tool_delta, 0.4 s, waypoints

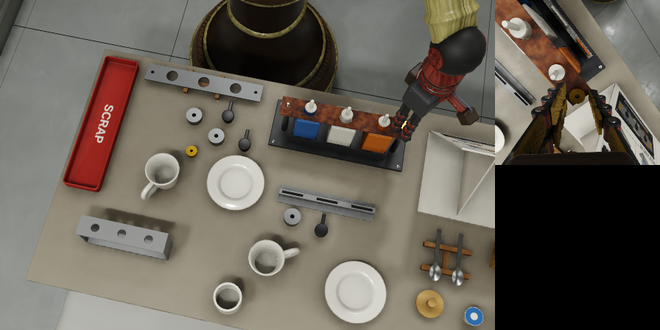R 327 1066 481, 0 100 0, 76 0 65, 33. Camera 1221, 0 94 34, 100 0 0

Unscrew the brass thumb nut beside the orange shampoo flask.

R500500504500500500476
